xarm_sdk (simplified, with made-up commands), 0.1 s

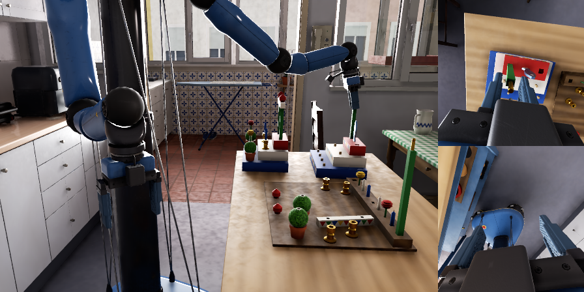R 480 -215 166, 0 0 -100, 0 -100 0, 94. L 247 844 263, 14 16 -98, 73 -68 -1, 30. Base. Camera 1123 -431 495, -80 54 -27, 56 83 0
right.set_servo_cartesian([480.2, -215.1, 165.7, 180.0, 0.0, 0.0])
right.set_gripper_position(850)
left.set_servo_cartesian([247.1, 843.6, 263.0, -179.6, -12.6, 46.8])
left.set_gripper_position(271)
base.move(0.0, 0.0, 0.0)

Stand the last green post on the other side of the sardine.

right.set_servo_cartesian([480.3, -215.7, 165.6, 180.0, 0.0, 0.0])
left.set_servo_cartesian([244.1, 835.6, 298.9, -179.6, -12.6, 47.0])
